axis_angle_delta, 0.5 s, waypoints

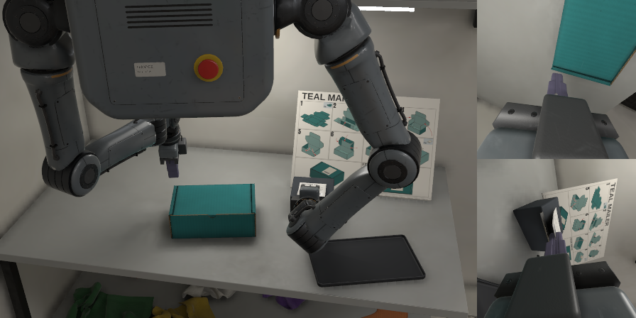R 354 -284 102, 94 -16 -31, 30 -5 95, 0. L 431 98 138, 19 0 -98, -98 -2 -19, 0. Base. Camera -990 -120 994, 87 2 -50, 0 -100 -3

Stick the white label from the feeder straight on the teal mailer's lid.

right position: -2.1 7.2 4.6; rotation: 0.75 0.65 -0.09 0.5; gripper: 0.0
left position: -0.1 0.0 0.0; rotation: 0.34 0.82 -0.45 0.7
base: 0.0 0.0 0.0
